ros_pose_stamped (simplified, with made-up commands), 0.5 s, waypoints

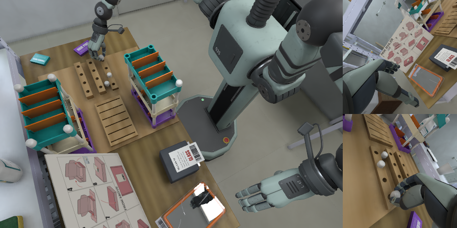R 565 -315 851, -1 0 -100, 84 55 -1, 16, tips 13 23 104, 17 52 105, 3 51 105, -10 46 102. L 341 445 1118, 0 0 -100, -100 0 0, 81, tips 13 10 103, 18 -89 104, 3 -89 105, -11 -90 102. Base. Camera 575 385 1576, -24 -37 -90, -91 41 8
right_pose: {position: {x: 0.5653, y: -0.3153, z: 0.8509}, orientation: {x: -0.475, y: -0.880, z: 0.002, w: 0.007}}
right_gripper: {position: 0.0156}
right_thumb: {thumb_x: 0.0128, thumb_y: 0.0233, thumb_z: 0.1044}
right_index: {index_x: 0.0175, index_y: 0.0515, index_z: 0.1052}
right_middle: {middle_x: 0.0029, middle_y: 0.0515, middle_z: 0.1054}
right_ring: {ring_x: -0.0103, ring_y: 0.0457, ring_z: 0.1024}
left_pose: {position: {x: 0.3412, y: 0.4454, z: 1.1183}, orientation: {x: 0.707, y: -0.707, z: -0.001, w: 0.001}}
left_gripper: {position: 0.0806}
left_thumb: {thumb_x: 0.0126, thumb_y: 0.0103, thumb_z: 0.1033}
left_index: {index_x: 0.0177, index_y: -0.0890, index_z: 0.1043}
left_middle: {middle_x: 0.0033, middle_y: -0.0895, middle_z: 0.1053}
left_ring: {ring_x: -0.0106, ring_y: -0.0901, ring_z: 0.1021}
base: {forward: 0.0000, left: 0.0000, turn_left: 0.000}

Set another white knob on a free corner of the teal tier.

right_pose: {position: {x: 0.5608, y: -0.2920, z: 0.9674}, orientation: {x: -0.470, y: -0.883, z: 0.000, w: 0.004}}
right_gripper: {position: 0.0003}
right_thumb: {thumb_x: 0.0136, thumb_y: 0.0312, thumb_z: 0.1026}
right_index: {index_x: 0.0170, index_y: 0.0462, index_z: 0.1035}
right_middle: {middle_x: 0.0032, middle_y: 0.0482, middle_z: 0.1043}
right_ring: {ring_x: -0.0100, ring_y: 0.0459, ring_z: 0.1016}
left_pose: {position: {x: 0.3409, y: 0.4462, z: 1.1180}, orientation: {x: 0.707, y: -0.707, z: 0.000, w: 0.001}}
base: {forward: 0.0000, left: -0.0003, turn_left: 0.000}
